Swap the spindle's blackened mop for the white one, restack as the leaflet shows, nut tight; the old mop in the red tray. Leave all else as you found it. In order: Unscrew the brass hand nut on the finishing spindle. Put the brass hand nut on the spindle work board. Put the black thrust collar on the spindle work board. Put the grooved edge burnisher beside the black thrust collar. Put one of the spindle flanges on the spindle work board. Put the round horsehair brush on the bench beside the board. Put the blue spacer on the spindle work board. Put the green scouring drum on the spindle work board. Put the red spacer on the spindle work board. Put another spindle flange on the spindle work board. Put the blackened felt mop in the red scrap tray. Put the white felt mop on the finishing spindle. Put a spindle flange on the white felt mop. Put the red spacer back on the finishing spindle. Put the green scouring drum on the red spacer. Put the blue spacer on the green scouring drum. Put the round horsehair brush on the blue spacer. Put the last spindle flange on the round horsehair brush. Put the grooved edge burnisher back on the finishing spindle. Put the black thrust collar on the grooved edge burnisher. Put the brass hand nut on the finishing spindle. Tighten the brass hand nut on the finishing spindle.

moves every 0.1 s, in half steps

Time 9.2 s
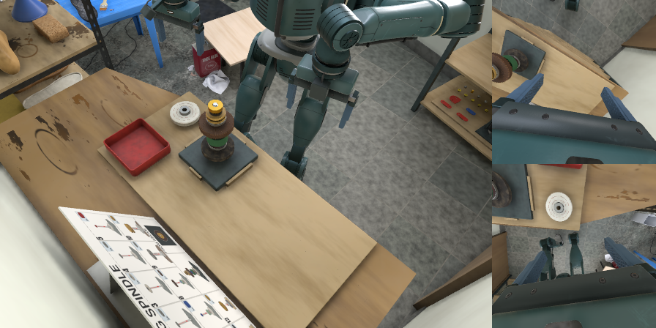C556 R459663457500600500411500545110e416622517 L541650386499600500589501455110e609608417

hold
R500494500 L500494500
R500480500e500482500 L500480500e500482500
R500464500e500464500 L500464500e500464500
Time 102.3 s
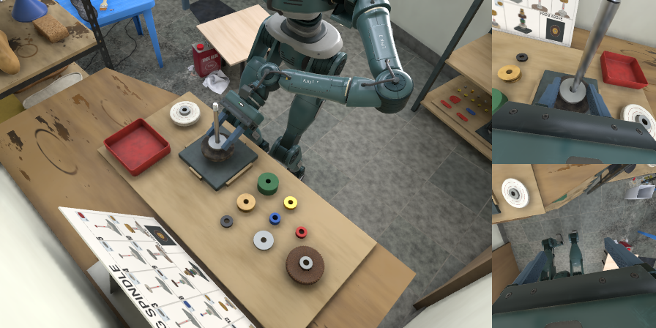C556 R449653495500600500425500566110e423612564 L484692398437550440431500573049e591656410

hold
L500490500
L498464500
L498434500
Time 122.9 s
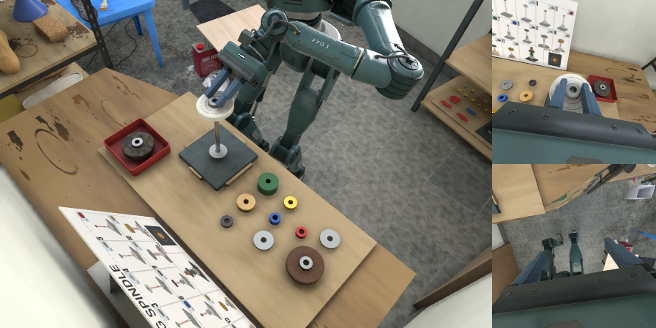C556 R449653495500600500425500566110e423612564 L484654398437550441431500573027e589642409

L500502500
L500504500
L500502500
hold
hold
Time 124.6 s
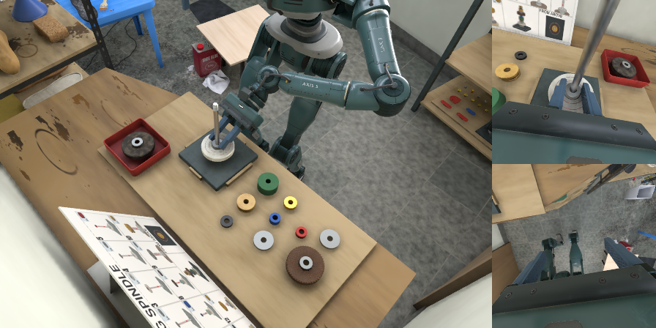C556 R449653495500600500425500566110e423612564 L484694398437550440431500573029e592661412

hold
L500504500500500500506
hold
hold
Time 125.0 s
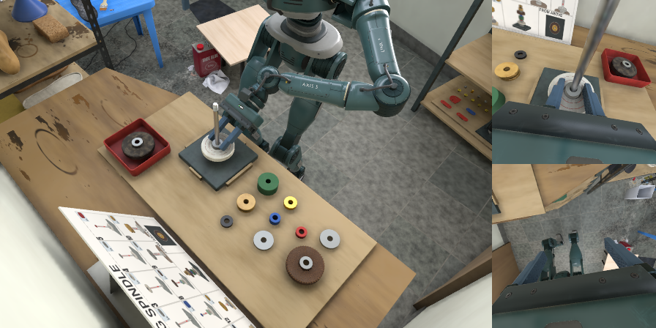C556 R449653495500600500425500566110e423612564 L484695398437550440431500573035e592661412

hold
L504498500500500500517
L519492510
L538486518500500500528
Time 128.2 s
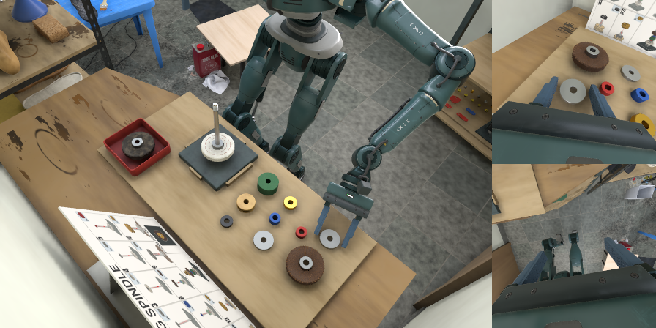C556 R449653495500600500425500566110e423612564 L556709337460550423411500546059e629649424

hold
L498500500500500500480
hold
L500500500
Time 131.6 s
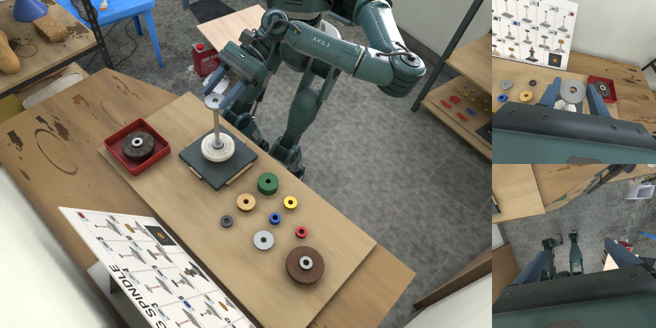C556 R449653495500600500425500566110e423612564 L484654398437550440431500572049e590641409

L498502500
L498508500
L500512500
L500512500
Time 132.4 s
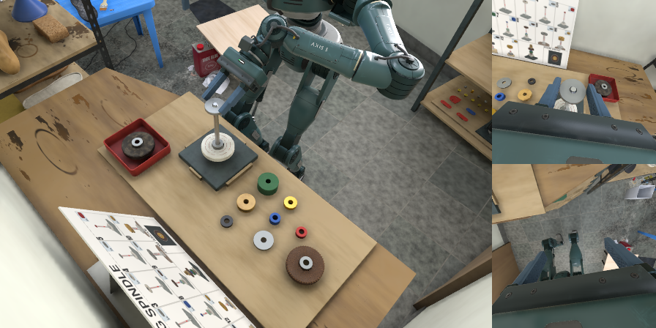C556 R449653495500600500425500566110e423612564 L484658398437550440431500572049e590642409

L500510500
L500512500
L500512500
L500510500
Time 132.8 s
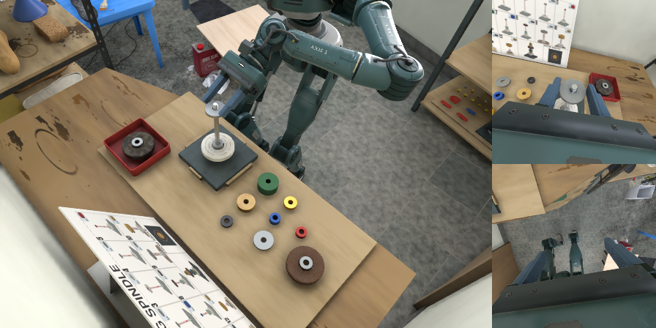C556 R449653495500600500425500566110e423612564 L484660398437550440431500572049e590643409

hold
hold
hold
L500526500
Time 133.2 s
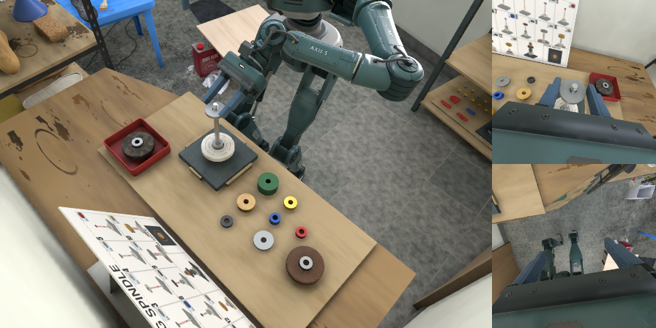C556 R449653495500600500425500566110e423612564 L484661398437550440431500572049e590644409

L500556500
L500588500
L500600500
L500604500
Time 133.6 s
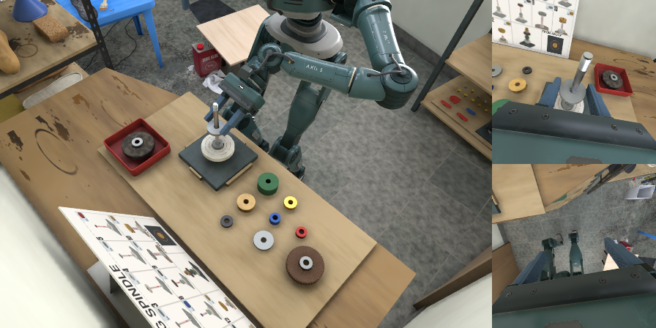C556 R449653495500600500425500566110e423612564 L484680398437550440431500572049e591651410

L500592502
L502564502
L502538500500502498500
L500518500
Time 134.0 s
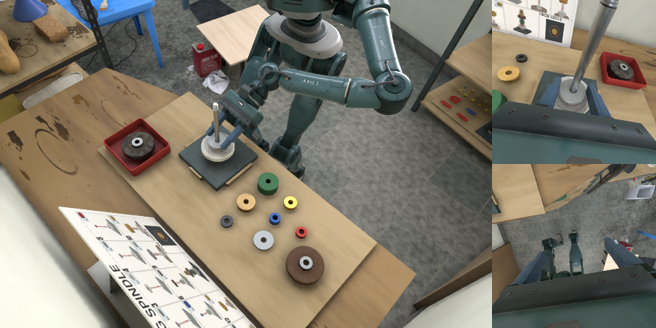C556 R449653495500600500425500566110e423612564 L484692398437550441432500573049e591658411

hold
hold
hold
L500500500500500500510
L500500500500500500506
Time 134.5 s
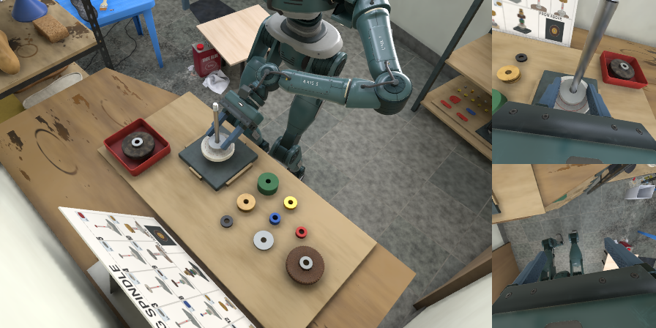C556 R449653495500600500425500566110e423612564 L484692398437550441432500573052e591658411

hold
hold
L504500502500500500517
L519494510
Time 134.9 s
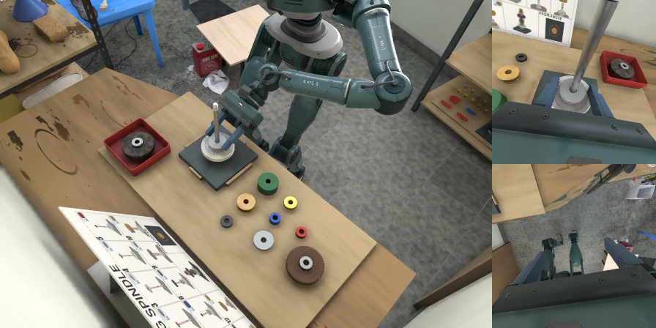C556 R449653495500600500425500566110e423612564 L484693398437550441432500573057e591658411

L538488518500498500500
L555486512
L567488497500496500500
L572494466500492500500
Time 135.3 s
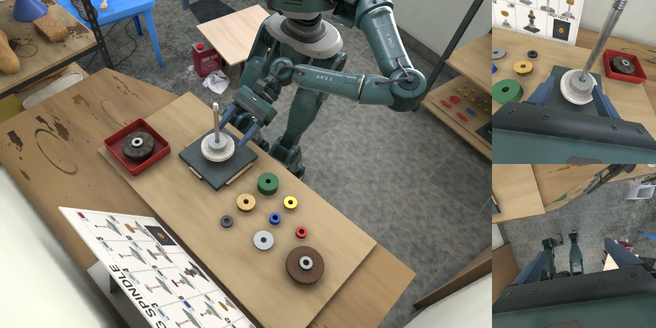C556 R449653495500600500425500566110e423612564 L493690400438550440431500572072e601656412

L573500440500490500478
L569506423500490500500
L565512419500490500500
L563518416500490500500
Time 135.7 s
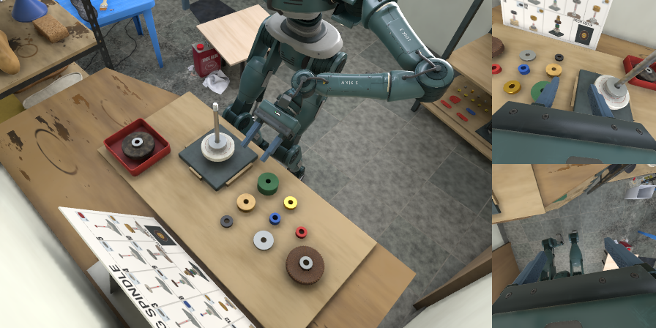C556 R449653495500600500425500566110e423612564 L510691385442550435425500566050e616652417

L560524416500490500500
L560526416500488500500
L558526416500488500500
L558526416500488500500
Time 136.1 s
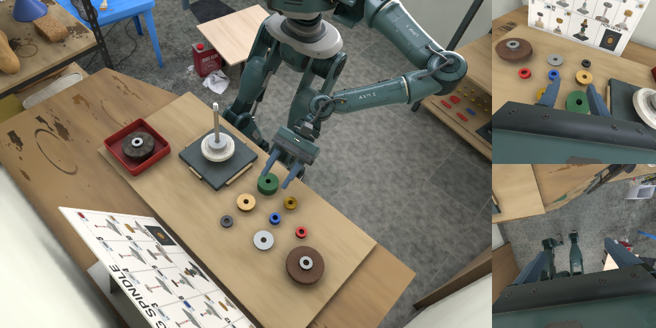C556 R449653495500600500425500566110e423612564 L523696368448550431420500560050e623650421

L558526414500490500500e510492505
L558524416500490500500e506492503
L555522420500490500500
L547520435500492498500
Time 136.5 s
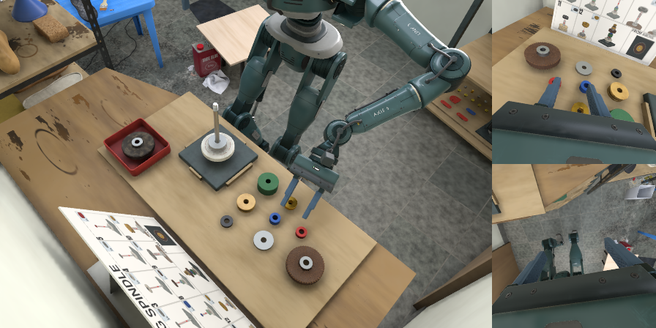C556 R449653495500600500425500566110e423612564 L535702350453550427416500554050e624649421

L533514451500494498500
L517508476500496500500
hold
hold
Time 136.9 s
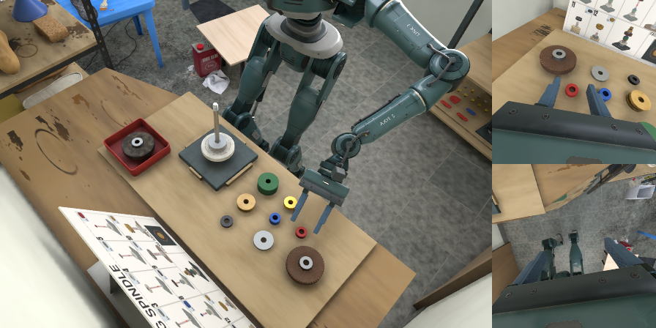C556 R449653495500600500425500566110e423612564 L539704343455550426414500552050e624649421

hold
L496512496500500500487
L495522489
L493526489
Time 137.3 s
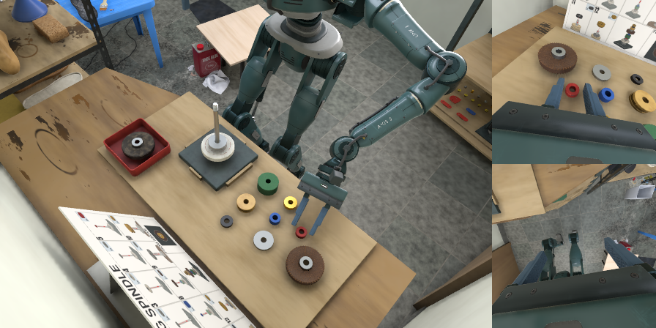C556 R449653495500600500425500566110e423612564 L539706342455550426414500552036e623650420

L493522489
L497514494
hold
hold
L500500500500500500483
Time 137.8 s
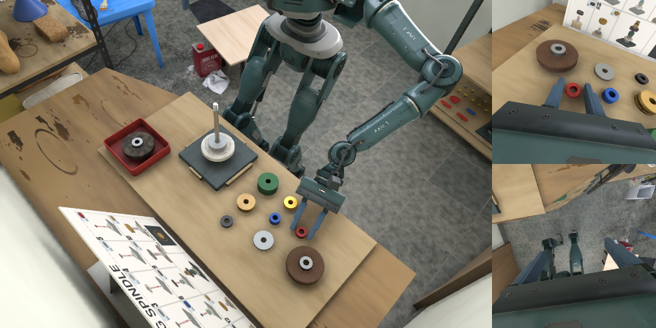C556 R449653495500600500425500566110e423612564 L538709341455550426414500551037e621652420

hold
hold
hold
L500496502
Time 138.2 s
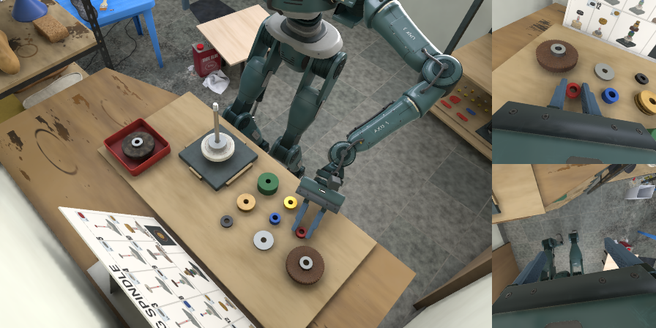C556 R449653495500600500425500566110e423612564 L538709341455550426414500551027e621652420

L495476506500500500492
L489450513
L470432531500504500500
L452428549500508500500
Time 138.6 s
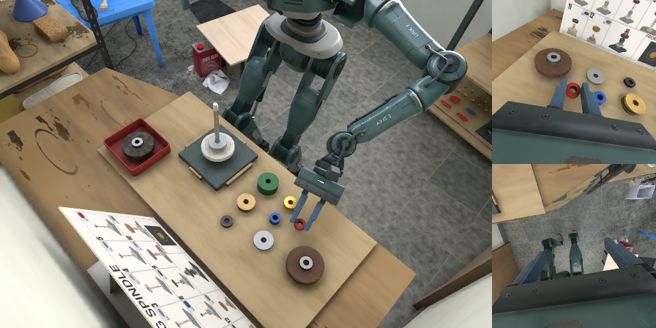C556 R449653495500600500425500566110e423612564 L535700344454550426415500552027e622649420

L443426560500510500500
L439428564500512500500
L438430566500512500500
L439432564500510500500
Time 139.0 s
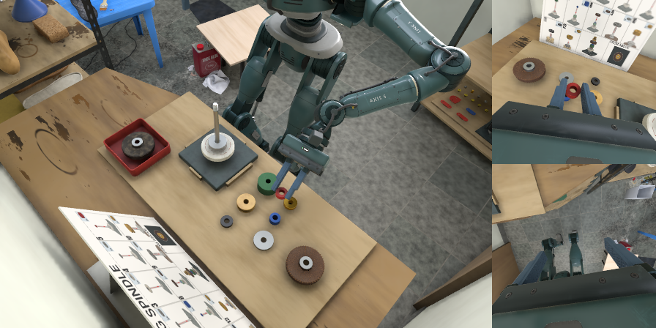C556 R449653495500600500425500566110e423612564 L522685358449550430419500559027e622646419

L439430564500510500500
L437430563500510500500
L438428566500510500500e464478480
L439432564500510500500e460476480
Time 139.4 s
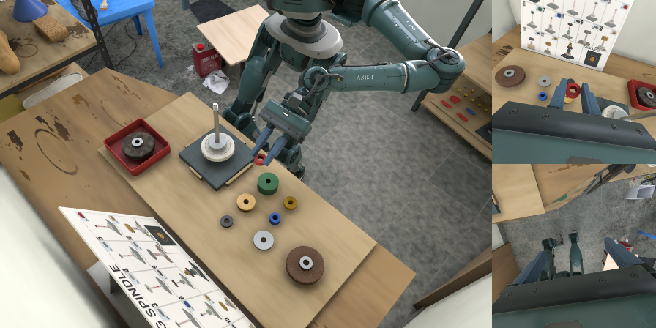C556 R449653495500600500425500566110e423612564 L509670371444550434424500565027e615643416

L439430564500512502500e456478481
L438430566500512500500e448482480
L438434568500510500500e440480481
L436442567500510500500
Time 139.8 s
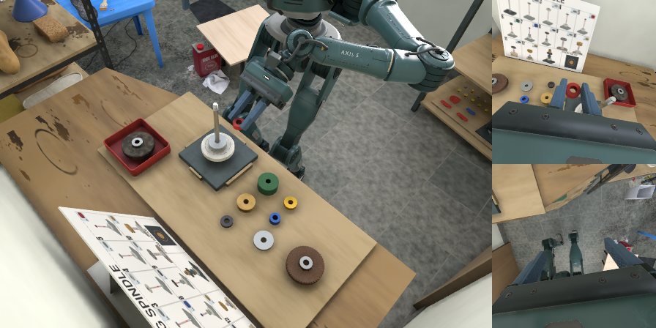C556 R449653495500600500425500566110e423612564 L496655385439550439429500571027e604639411

L439460564
L445482558
L461510540
L480526520
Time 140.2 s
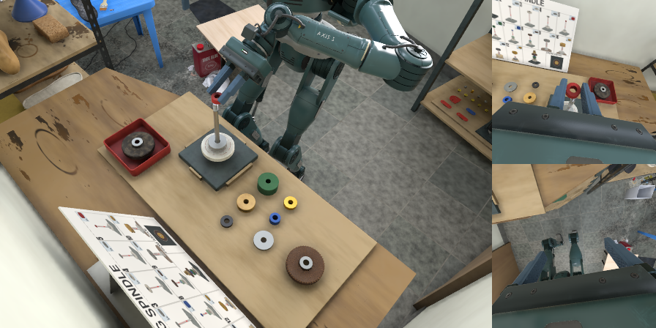C556 R449653495500600500425500566110e423612564 L485651397437550440431501573027e591636409

L493522505
L500510502
hold
hold
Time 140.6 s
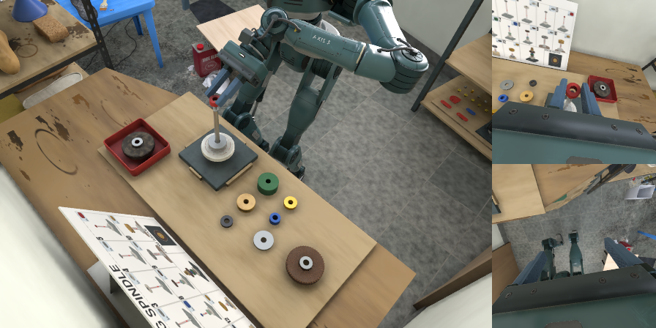C556 R449653495500600500425500566110e423612564 L484654398437550440431500573027e590638409

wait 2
L498502500
L498508500
L498512500
L500512500
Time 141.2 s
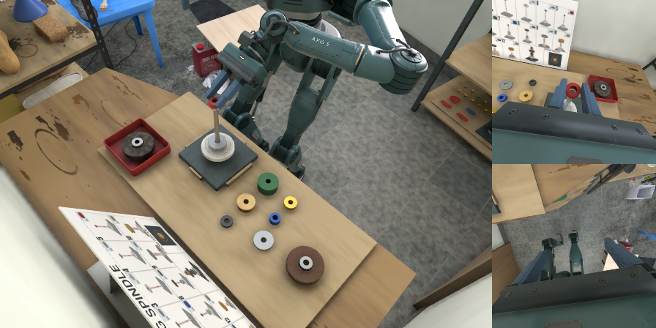C556 R449653495500600500425500566110e423612564 L484655398437550440431500573027e590638409

L500512500
L500512500
L500510500
L500510500
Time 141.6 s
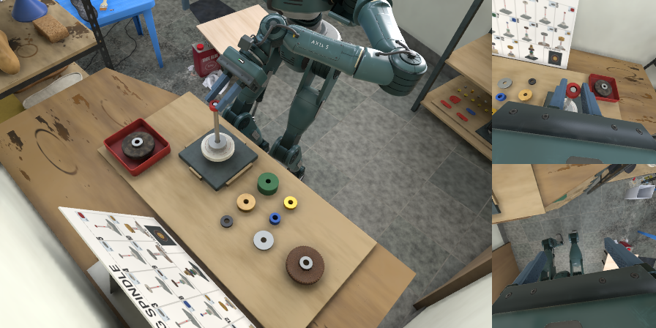C556 R449653495500600500425500566110e423612564 L484658398437550440431500572027e590639409

L500512500
L500512500
L500512500
L500510500
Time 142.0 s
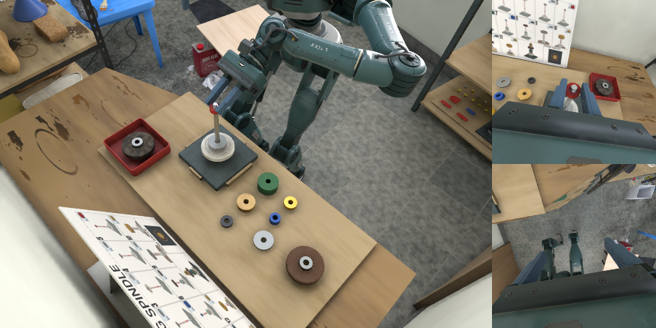C556 R449653495500600500425500566110e423612564 L484660398437550440431500573027e590641409

L502506500
hold
L500500500
hold
L500508500
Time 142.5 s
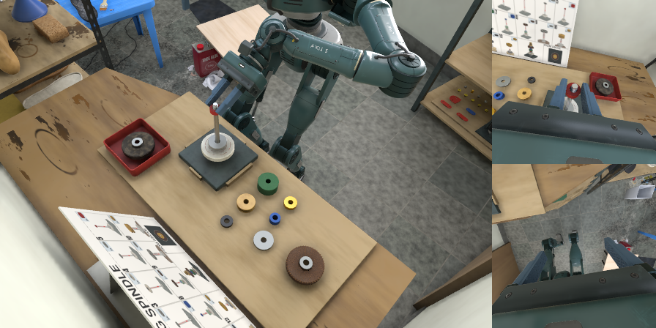C556 R449653495500600500425500566110e423612564 L484661398437550440431500573027e590641409

L500532500
L500560500
L500586500
L500598500
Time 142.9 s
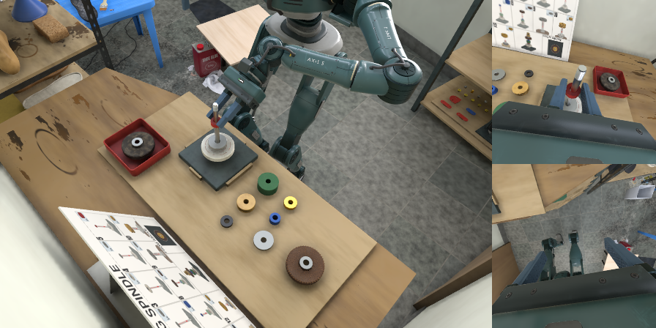C556 R449653495500600500425500566110e423612564 L484672398437550440431500572027e591646409

L500594502
L500578502
L500552500
L500530500
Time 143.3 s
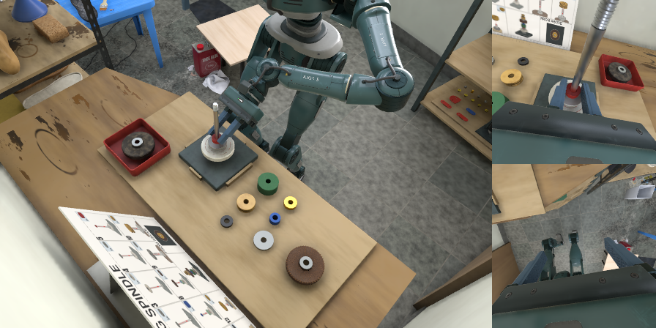C556 R449653495500600500425500566110e423612564 L484689398437550440431500572027e591654410

hold
hold
L502502500502500500510
L502502500500500500506
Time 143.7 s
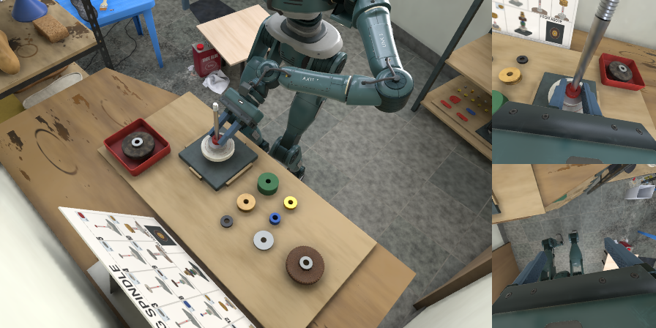C556 R449653495500600500425500566110e423612564 L484690398437550440431500572028e591655410

hold
hold
L500498500500500500517
L513494507
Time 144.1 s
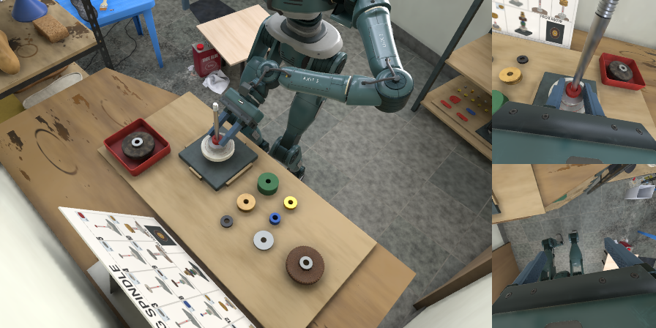C556 R449653495500600500425500566110e423612564 L484690398437550440431500572034e591655410

L530490517500500500540
L548490517500500500535e540484504
L560494507500498500500
L564504481500494500500
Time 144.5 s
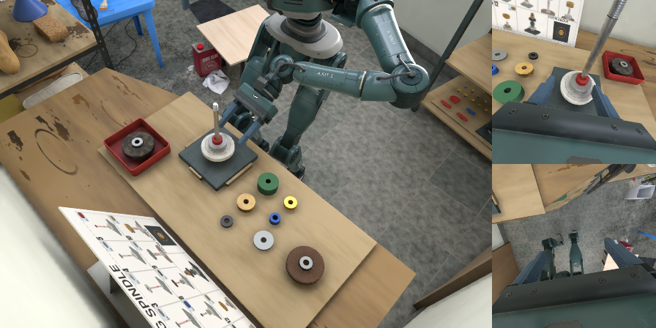C556 R449653495500600500425500566110e423612564 L495689400438550439430500572075e599652411

L565516457502492500500
L565524439500490500500
L566530431500488500500
L566534431500488498500
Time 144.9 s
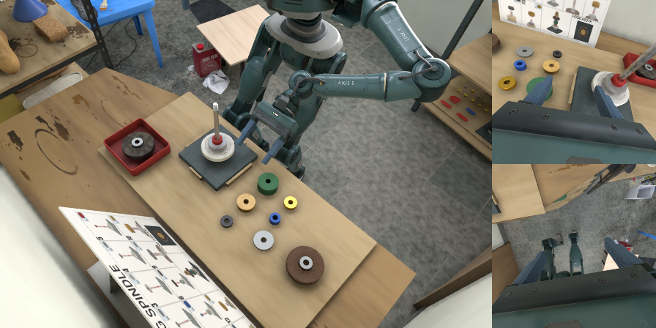C556 R449653495500600500425500566110e423612564 L509694387443550435425500566078e613651415

L564534431500488498500
L552530443500490500500
L539522458500492500500
L521510476
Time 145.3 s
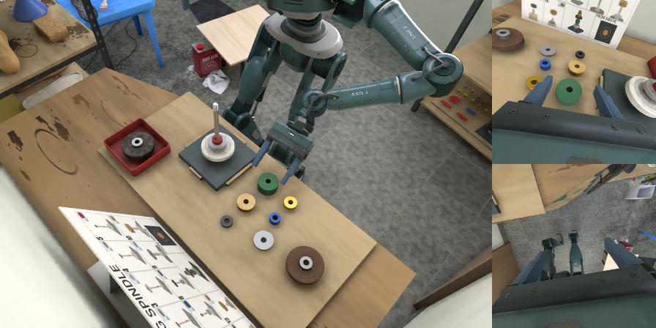C556 R449653495500600500425500566110e423612564 L519700377447550431421500561078e620650419

L507504491
hold
hold
L496518496500500500487
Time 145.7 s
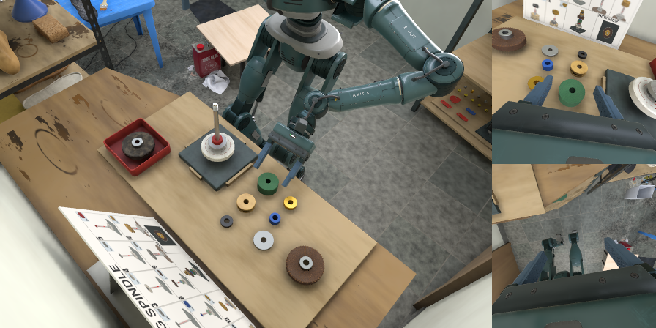C556 R449653495500600500425500566110e423612564 L520700376447550431421500561078e620650419

L493534493
L493544491
L493538491
L496524496
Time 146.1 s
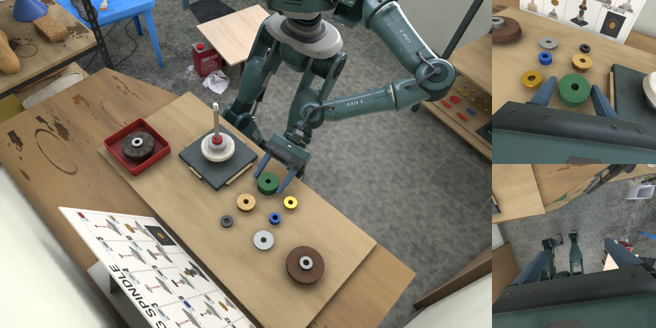C556 R449653495500600500425500566110e423612564 L518708374447550431421500561065e617653418

L498508500
hold
L500500500500500500480
hold
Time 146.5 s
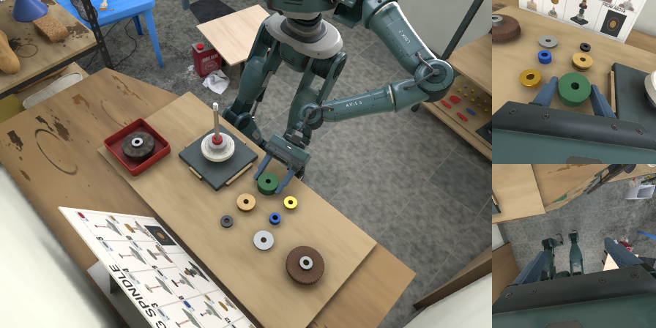C556 R449653495500600500425500566110e423612564 L518709374447550431421500561056e617654418

hold
hold
L500496500
L498474502
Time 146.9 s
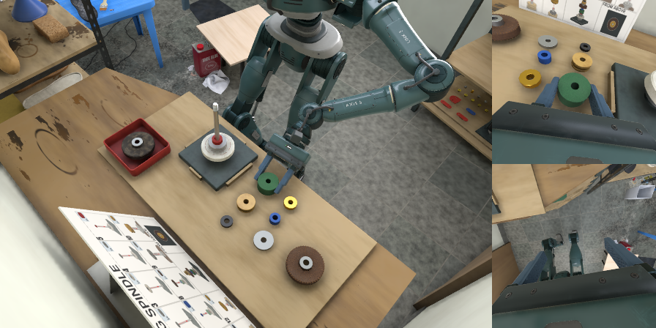C556 R449653495500600500425500566110e423612564 L518708374447550431421500561055e617654418

L491444505
L478418514500504500500
L465402522500508500500
L461396526500508500500e487464489
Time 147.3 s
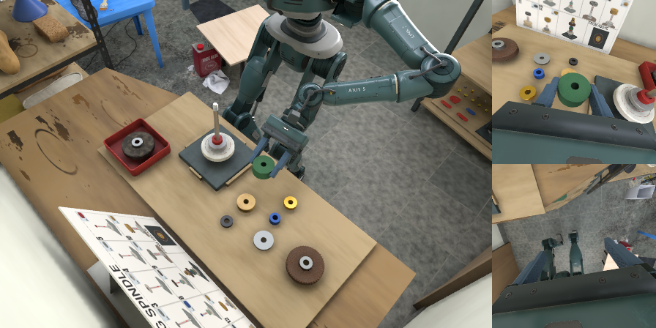C556 R449653495500600500425500566110e423612564 L513690378445550433423500564055e617649417

L459396528500508500500e479468488
L457396529500508500500e477470485
L457400529500510500500
L457398529500510502500
